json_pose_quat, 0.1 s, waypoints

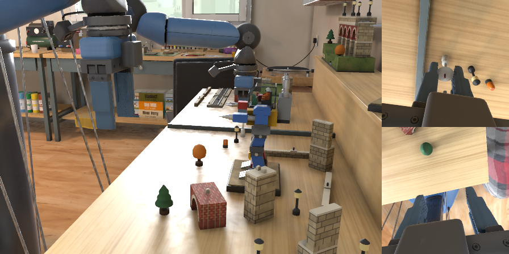R 306 -212 987, 3 1 -100, -6 -100 -1, 60. L 476 290 859, 0 0 -100, -1 -100 0, 23. Base. Camera 540 -748 1138, -20 94 -29, 98 20 0
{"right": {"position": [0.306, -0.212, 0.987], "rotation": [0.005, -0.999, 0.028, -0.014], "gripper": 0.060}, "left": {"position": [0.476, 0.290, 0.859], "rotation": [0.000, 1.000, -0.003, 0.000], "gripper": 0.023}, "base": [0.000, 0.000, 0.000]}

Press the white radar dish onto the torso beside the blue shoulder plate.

{"right": {"position": [0.298, -0.221, 0.977], "rotation": [-0.002, -1.000, 0.001, 0.000]}, "left": {"position": [0.476, 0.291, 0.860], "rotation": [-0.002, 1.000, -0.004, -0.005], "gripper": 0.000}}
